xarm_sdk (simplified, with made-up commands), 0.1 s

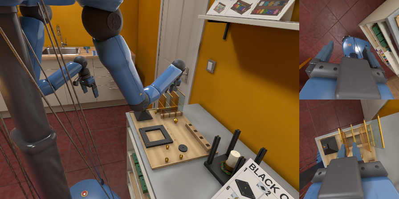R 604 -172 214, 30 37 -88, 77 -64 -1, 23. L 303 239 157, 20 2 -98, 10 -99 0, 94. Base. Camera -258 -640 671, 72 51 -48, 60 -79 6
right.set_servo_cartesian([603.6, -171.7, 214.1, -179.5, -28.4, 50.1])
right.set_gripper_position(204)
left.set_servo_cartesian([302.5, 239.0, 157.0, -179.9, -11.9, 5.7])
left.set_gripper_position(850)
base.move(0.0, 0.0, 0.0)

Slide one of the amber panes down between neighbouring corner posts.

right.set_servo_cartesian([603.3, -140.7, 209.5, -180.1, -29.6, 54.8])
base.move(0.1, 0.1, 0.0)
